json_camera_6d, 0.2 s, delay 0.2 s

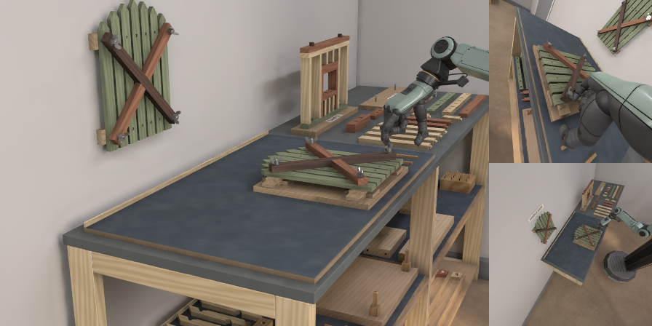R 425 -53 1805, 1 96 29, -96 9 -25, 42, tips 19 16 140, 19 101 142, 8 53 89, -13 48 79. Base. Camera 580, -2 -96 -29
{"arm": {"position": [0.425, -0.053, 1.805], "rotation": [0.269, 0.280, -0.922, -0.963, 0.091, -0.254], "gripper": 0.042, "thumb": [0.019, 0.016, 0.140], "index": [0.019, 0.101, 0.142], "middle": [0.008, 0.053, 0.089], "ring": [-0.013, 0.048, 0.079]}, "base": [0.000, 0.000, 0.000]}

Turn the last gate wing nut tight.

{"arm": {"position": [0.433, -0.046, 1.783], "rotation": [0.409, 0.262, -0.874, -0.912, 0.134, -0.387], "gripper": 0.039, "thumb": [0.019, 0.016, 0.140], "index": [0.019, 0.095, 0.141], "middle": [0.008, 0.053, 0.089], "ring": [-0.013, 0.048, 0.079]}, "base": [0.000, 0.000, -0.001]}
